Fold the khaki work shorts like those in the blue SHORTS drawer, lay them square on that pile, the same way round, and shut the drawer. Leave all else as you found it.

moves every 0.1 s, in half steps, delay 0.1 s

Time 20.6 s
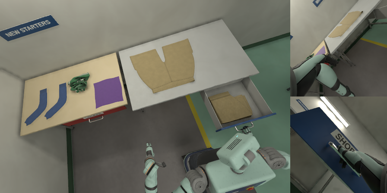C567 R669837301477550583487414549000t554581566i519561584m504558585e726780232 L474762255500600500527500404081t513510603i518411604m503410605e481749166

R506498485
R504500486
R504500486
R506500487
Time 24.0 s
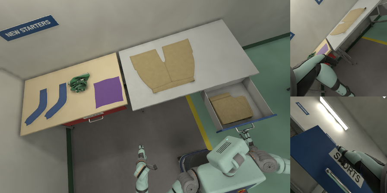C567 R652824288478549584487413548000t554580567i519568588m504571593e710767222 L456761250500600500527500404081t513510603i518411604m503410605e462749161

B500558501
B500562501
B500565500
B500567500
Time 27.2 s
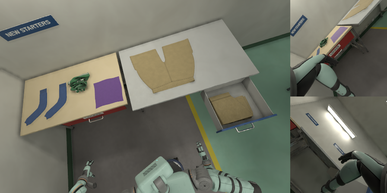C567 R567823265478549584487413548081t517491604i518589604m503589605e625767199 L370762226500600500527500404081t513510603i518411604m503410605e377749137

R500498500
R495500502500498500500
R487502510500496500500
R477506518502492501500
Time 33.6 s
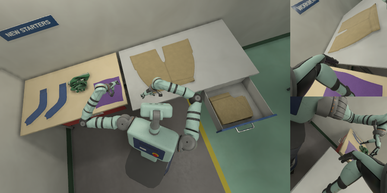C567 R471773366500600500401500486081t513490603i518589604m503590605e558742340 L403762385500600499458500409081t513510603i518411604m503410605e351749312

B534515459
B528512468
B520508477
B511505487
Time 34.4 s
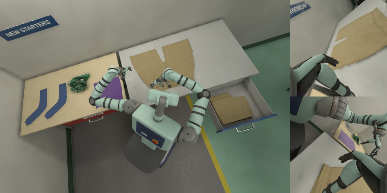C567 R489772384500600500400500502081t513490603i518589604m503590605e571742346 L424761413500600500445500417081t513510603i518411604m503410605e362749350

hold
hold
hold
hold
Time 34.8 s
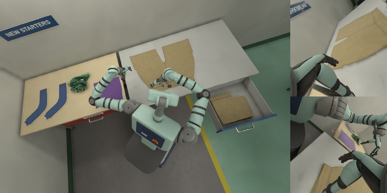C567 R489773385500600500400500502081t513490603i518589604m503590605e571742346 L425762414500600499445500417081t513510603i518411604m503410605e362749350

L501498498
L505502509499504497500
R501498498 L508506521496510494500e507514529
L514512532495516491500e510522542
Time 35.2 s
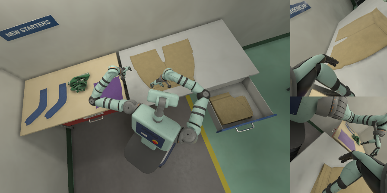C567 R489773384500600500400500502081t513490603i518589604m503590605e571742346 L425763415502600499443500418081t513510603i518411604m503410605e363751353

L522520545494520489500e514528552
L528526556495524487500e521526562
L532530567496528489500e527524571
L535534575500530491500e533518578
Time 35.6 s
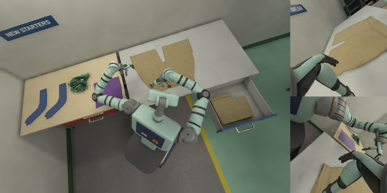C567 R489773384500600500400500502081t513490603i518589604m503590605e571742346 L430768427510599492430501429081t513510603i518411604m503410605e367756366

Re497504501 L536534582502530495500e540510577
Re497504501 L532532584507528499500e545502577
Re497500501 L525528586512524503500e545492570
Re497498501 L512520586515518506500e545480562
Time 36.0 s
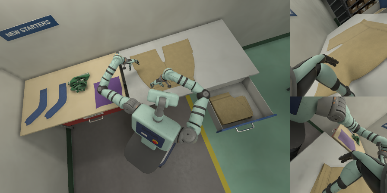C567 R489773385500600500400500502081t513490603i518589604m503590605e571742346 L438777446510599491415504447081t513510603i518411604m503410605e377756382

Re497498501 L498510584519514511500e541474551
L482500580523510512500e534470541
L468492571522506514500e528470530
L461486559520502513500e524468524
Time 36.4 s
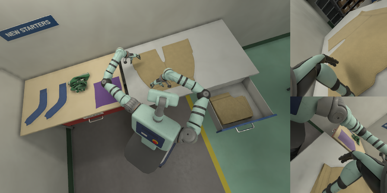C567 R489773384500600500400500502081t513490603i518589604m503590605e571742346 L436779465502600503410503456081t513510603i518411604m503410605e384749391

L460480546518500513500e518470514
L464482532515500511500e513484510
L474484519510500507500e509490509
L487490505
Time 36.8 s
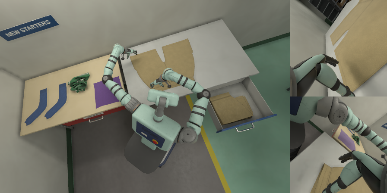C567 R489773385500600500400500502081t513490603i518589604m503590605e571741346 L428776476493599514409500458081t513510603i518411604m503410605e387744393

hold
L500496496
hold
hold
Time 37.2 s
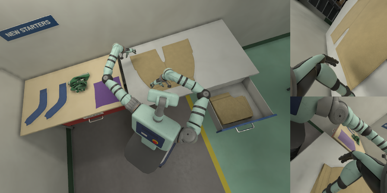C567 R489773385500600500400500502081t513490603i518589604m503590605e571742346 L427776477493599515410500457081t513510603i518411604m503410605e387744393

R497502497500498500500t500501500i500499500m500499500 L501500494t500498501i500502501m500501500
R495506498500494500500t500504501i500498501m500497500 L501504494t500492502i500505501m500503500
R493512497500492500500t500507502m500498500 L498510495t500496501i500504501m500504500
R488516497500488500500t500507501i500495501m500497500 L498514495t500490502i500507501m500506500
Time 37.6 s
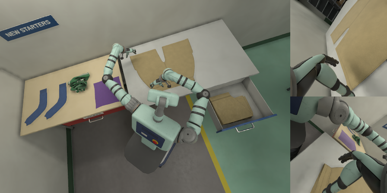C567 R488774384500600500400500499081t513491603i518588605m503589605e570742346 L427777477493599515410500457081t513508604i518413605m503411605e387744393

R486520498500486500500i500494500m500495500 L501514494t500499500i500502500m500502500
R484522497500486500500t500505500i500495500m500495500 L501516494t500497500i500504500m500505500
R484524497502486501500t500504500i500496500m500495500 L501516494t500499499i500503499m500505500
R485522495502486501500t500505500i500495500m500495500 L501516494t500498499i500504500m500505500
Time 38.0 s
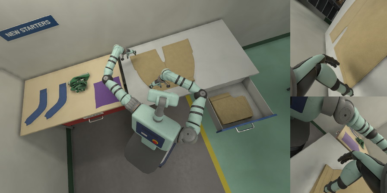C567 R485779385500600499401500489072t513498605i518581605m503584605e566746348 L427781477493599515410500457072t513502605i518419606m503416605e386746393

R486520496500486500500t500505500i500495500m500495500 L500516496t500497500i500504500m500505500
R488518497500488500500t500505500i500495500m500495500 L500514496t500496500i500505500m500505500
R490514498500490500500i500496500m500495500 L500508496t500495500m500505500
R493508497t500501500i500499500m500499500 L501504494i500503500m500504500
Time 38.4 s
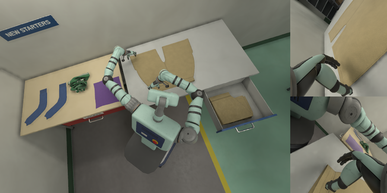C567 R481785384500600500402500478059t513505605i518575605m503577605e561751350 L427786477493599515410500457061t513498605i518425605m504424605e386749393

R497504497502498501500t500508500i500495500m500498500 L501500494t500496500i500503500m500502500
Rt500501500i500499500m500498500 Lt500487500i500509500m500505500
Rt500505500i500496500 Lt500497500i500502500m500501500
Rt500497500i500501500m500498500 Lt500502500i500498500
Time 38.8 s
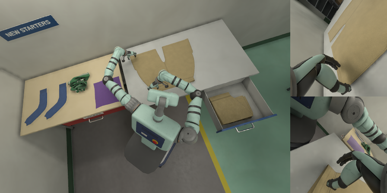C567 R481786384500600500403500476052t513509605i518572605m503574605e561752350 L427786477493599515410500457047t513490605i518431605m504428605e386749393

Li500495500
Lm500499500
hold
L500492491
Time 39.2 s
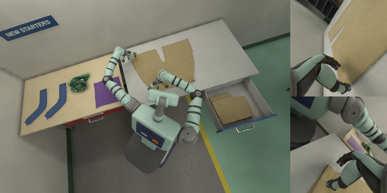C567 R481786384500600500403500476054t513506605i518572605m503573605e561752350 L427786477493599515410500457054t513494605i518427605m504428605e386749393

hold
hold
hold
R499500497501500498500 L498500495
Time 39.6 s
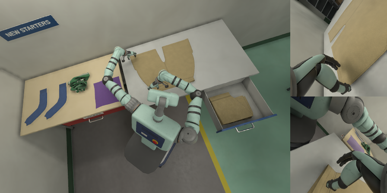C567 R481786384500600500403500476054t513506605i518572605m503573605e561752350 L427786476493599515410500457054t513494605i518427605m504427605e386748393

R497504497502500496500t500501500i500498500m500498500 L496504494501500498500t500498500i500502500m500502500
R498508495500500496500t500505500i500497500 L494506495502502495500t500495500i500503500
R496510494501500494500t500502500i500498500m500498500 L493508497502502495500t500498500i500502500
R495510496502500495500t500505500i500497500m500498500 L493512497502502495500t500495500i500503500m500502500
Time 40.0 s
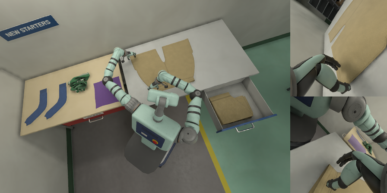C567 R480788384503600500403503476049t513509605i518570605m504571605e560752350 L426788476496599516409503458049t513491605i518429605m504429605e385751392

R497510497502500495500t500511499i500492500m500495500 L494510495501502494500t500489499i500508500m500505500
R498508495t500502500i500498500m500499500 L494508495500502496500t500498500i500502500m500501500
R498504495502500496500t500497500i500501500m500499500 L495504496t500503500i500499500
R499502497 L500500496501500498500m500499500
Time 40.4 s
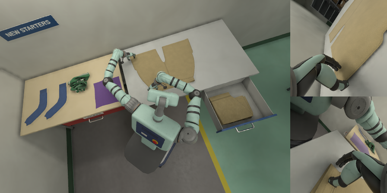C567 R480791384507600502403507476042t513513605i518567605m504569605e559752351 L425791477499599517409506460042t513487605i518433605m504431605e384754392

Rt500497500
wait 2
R502498496 L500496496
R502502496 L500498496
R501504498 L500502496
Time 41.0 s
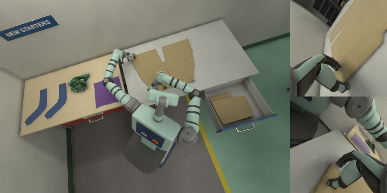C567 R480791384507600502403507476046t513510605i518568605m504569605e558752351 L425791477500599517409507459047t513490605i518431605m504431605e384754392

R501504498 L500502496
R502504496 L499500497
R502506496
Ri500501500 L500498496
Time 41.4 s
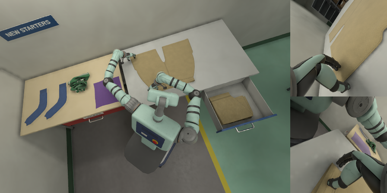C567 R480792384507600502403507476046t513510605i517568605m504569605e559753351 L425792477500599517409507459047t513490605i518431605m504431605e385755392

Rm500501500 L500500496
hold
L499500497
hold
Rm500501501 L499502497
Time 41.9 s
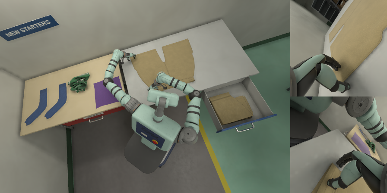C567 R480792384506600502403506476046t513510605i517568605m503569605e559753351 L425792477500599517409507459047t513490605i518431605m504431605e385755392

Ri501502501
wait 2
R501506498500498500500i501502500 L499502497500500500500
R501506498499500502500 L501502498498500504500
R501506498499500502500 L501502498496500505500
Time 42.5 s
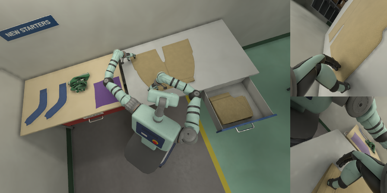C567 R480792384505600502403505476046t513510605i517568606m504569605e559754350 L425792477499599517409506459047t513490605i518431605m504431605e385755392

R501506498498500504500i501503500 L501502498496500505500
L499502497498500504500
R502504496 L499500497499500502500
Rt500503500i500498500m500499500 Lt500497500i500502500m500501500
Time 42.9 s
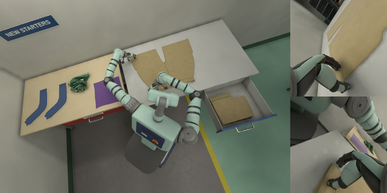C567 R480793384502600501403502476047t513510604i518570605m503568605e559755350 L425793477496599514409502459047t513491605i517431605m504431605e386754393

R503504499t501511499i499492499m500496499 L501502498t500489499i500506500m500503500
R504504500t501519498i499487499m500494499 L503502497499500502500t500495500i500504500m500505500
R505504498t502529493i499482497m500490498 L503502497t500492499i500506500
R503504497t503528492i499483496m500490498 L501502498t500500501i500502500m500502500
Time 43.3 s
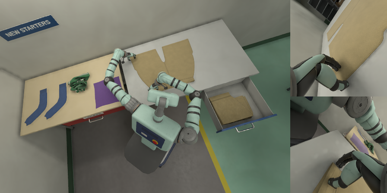C567 R480793384503600501403503477032t512518604i518561605m503564604e560755350 L426793477496599514409502459037t513484604i517434605m504434605e387754394

R503504499t503522492i500486496m500490498 L501502498t500497500i500503500m500501500
R503502499t502510497i500491498m500492499 L502502496t501490498i500508499m500504499
R503502499t500501501i500497500m500496500 L502502496t500498500i500504500m500505500
R503504497t500500501 L502502496t500499500i501504500m500505500
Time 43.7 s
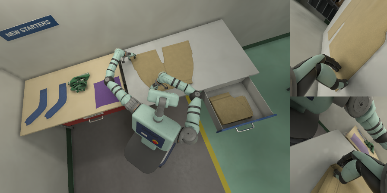C567 R481793384503600500403503476004t514536599i517551603m503554603e560756350 L427793477496599514409502459027t513478604i517438605m504438605e387754394

R505506498t500497502i500498501m500498501 L503502497i501503501m500504501
R507506499t500498501 Lt499498500i501504500m500505500
R506506501t500498501 L503504499i500504500
R506506501t500506499i500493498m500495499 L503504499t500496500i500505500m500505500
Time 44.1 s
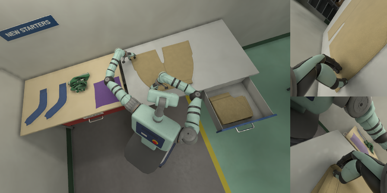C567 R481793384502600500403502477005t514534601i517552604m503553604e561756350 L427792477496599514409502459024t513479604i518441605m504442606e387754394

R509506500t501509497i500490497m500494498 L503504497t500496500
Rt502516493i500485494m501492497 L503504497i500504500m500505500
R506504501t502518492i500484494m501491497 Lt500496500i500504500
R506504501t502518491 L501502498t500496500i500504500m500505500
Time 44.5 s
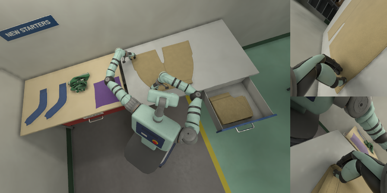C567 R482793384502600500403502476002t514536601i518551604m504551604e561756350 L428792478496599514409502459016t513475604i517446605m504448605e387755395

R506504501t502518491i498483493m500491496 L503504499t500495500i500504500
R507504499t502519491m500490496 L503504499t500495500i500505500m500505500
R506504501i498482493 L503504497t500495500i500505500m500506500
R505506502m500490496 Lt500494500i500505500m500506500
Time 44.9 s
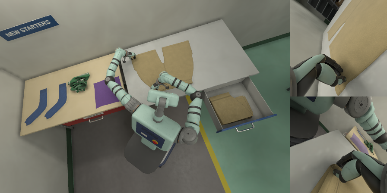C567 R483793384502600500403502476002t514537601i517551604m504551605e562756349 L429792478495599514409501459008t512472605i517450605m504453606e388755395

Rt502519490i500481492m500489496 Lt500493500i500505500m500506500
R504506500t502520490 Li500506500m500506499
R503504497i498481492 Lt501489497i500507498m500504498
Lt503476491i499516494m500507496
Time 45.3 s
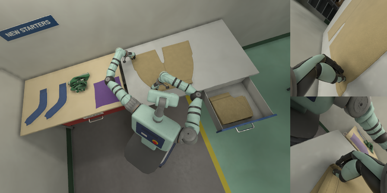C567 R483793385502600500403502477001t515537602i521551605m504550605e562756349 L429792478495599514409501459002t512470606i517452607m504459606e388755395

R503504499t501521489 Lt505466483i499522489m501510494
Ri492484493m501488495 Lt506466482i499524488m501510495
R503504499
Lt505474485i499518490
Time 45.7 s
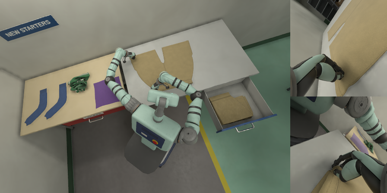C567 R483793385502600500403502476000t512538601i523547604m504550605e562756349 L429793478495599514409501459000t511460603i517459605m503462604e388755395

Ri494484493
hold
Ri496483492 L499498497498500499500
Rt505520489 L498494499496500498500
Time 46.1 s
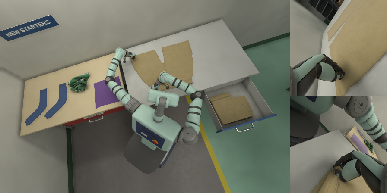C567 R484793385502600500403502476000t511538601i519549605m504549605e562756349 L429793478495599513409501459000t511460603i518460604m503462604e388755395

Ri499482491 L498488499495502498500t504480489i499512493m501506496
L499482497495502498500t503492497i499505498m500501499
L502486496494502495500t502508501i500493501m500491501
Ri496485493 L502492496494504495500t502510502i501494501m501493501
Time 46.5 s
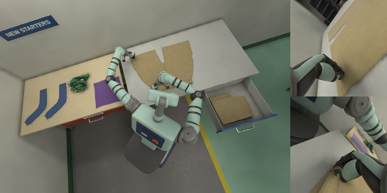C567 R483793385502600500403502476000t511538601i521547604m504549605e562756349 L429791478497599510408501460000t511460603i517458605m503461604e389755397

L503494499494504495500t501510501i500495500m500491501
L504494500494504495500t500505501i500498500m500497500
L504498500495502496500t500506500i500495500m500493500
L504498500497502497500t500510500i500490500m500489500
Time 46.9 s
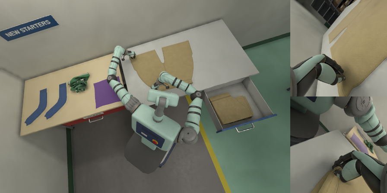C567 R483793385502600501403502477000t511538601i523544604m504549605e562756349 L430790478502600504407503463005t512469605i518452605m503453605e393757400

L503500497t500515500i500485500m500485500
L500506496t500518500i500483500m500484500
Lt500516500i500485500m500485500
hold
